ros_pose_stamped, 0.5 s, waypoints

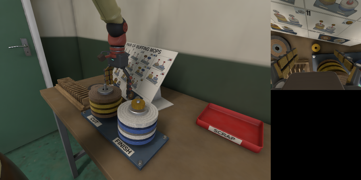R 613 -114 70, 0 0 -100, -48 -88 0, 132. Base. Camera 87 -328 344, 87 21 -44, 25 -97 4
pose: {position: {x: 0.6129, y: -0.1143, z: 0.0701}, orientation: {x: 0.969, y: -0.248, z: 0.000, w: 0.000}}
gripper: {position: 0.1320}
base: {forward: 0.0000, left: 0.0000, turn_left: 0.000}

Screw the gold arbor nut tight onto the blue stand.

pose: {position: {x: 0.6137, y: -0.1146, z: 0.0288}, orientation: {x: 0.969, y: -0.248, z: 0.000, w: -0.002}}
gripper: {position: 0.0920}
